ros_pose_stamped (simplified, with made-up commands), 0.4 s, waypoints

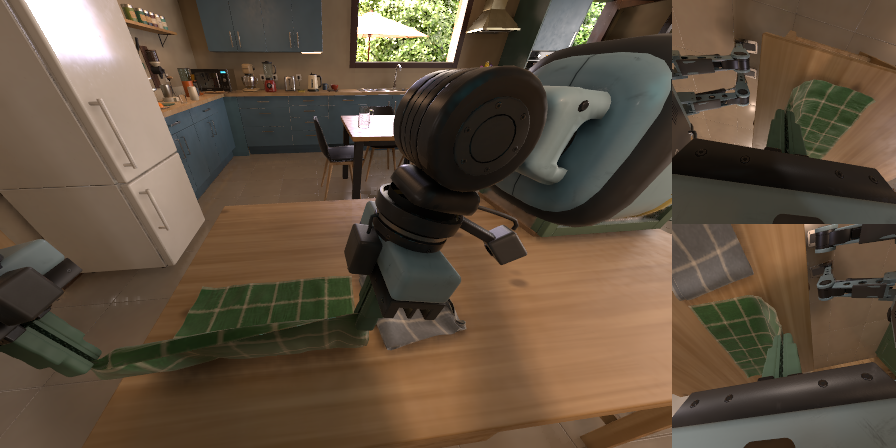R 380 -68 977, -3 24 -97, -100 2 4, 2. L 386 246 957, -5 -22 -97, 100 -2 -4, 2. Base. Head -8 35. Camera 235 -12 1214, 81 -11 -57, -14 -99 0
right_pose: {position: {x: 0.3804, y: -0.0676, z: 0.9775}, orientation: {x: -0.692, y: 0.711, z: 0.098, w: 0.074}}
right_gripper: {position: 0.0017}
left_pose: {position: {x: 0.3863, y: 0.2458, z: 0.9567}, orientation: {x: 0.709, y: 0.696, z: -0.093, w: 0.063}}
left_gripper: {position: 0.0021}
base: {forward: 0.0000, left: 0.0000, turn_left: 0.000}
head: {pan: -0.141, tilt: 0.610}

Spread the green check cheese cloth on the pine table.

right_pose: {position: {x: 0.4174, y: -0.0724, z: 0.9523}, orientation: {x: -0.679, y: 0.723, z: 0.126, w: 0.031}}
right_gripper: {position: 0.0009}
left_pose: {position: {x: 0.4241, y: 0.2422, z: 0.9345}, orientation: {x: 0.713, y: 0.687, z: -0.133, w: 0.032}}
left_gripper: {position: 0.0000}
base: {forward: -0.0001, left: -0.0002, turn_left: 0.000}
head: {pan: -0.140, tilt: 0.612}
